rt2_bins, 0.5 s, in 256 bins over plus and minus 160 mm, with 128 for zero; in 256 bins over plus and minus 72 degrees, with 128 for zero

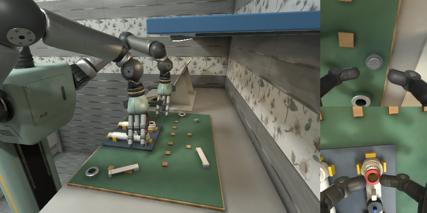R 503 10 67, 14 -4 -99, 0 -100 4, 17, tips 0 -19 129, 23 90 139, 0 15 131, -23 87 141. L 532 311 42, 0 1 -100, 0 100 1, 37, tips 0 28 129, 23 -102 129, 0 -26 131, -23 -99 132. Base. Camera 684 -533 397, -20 91 -37, 98 20 -2

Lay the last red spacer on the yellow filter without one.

0 128 128 123 128 128 128 251 128 128 128 128 128 128 128 128 128 128 128 128 127 128 110 128 128 128 180 128 128 128 128 128 128 128 128 128 128 128 128 128 128 128
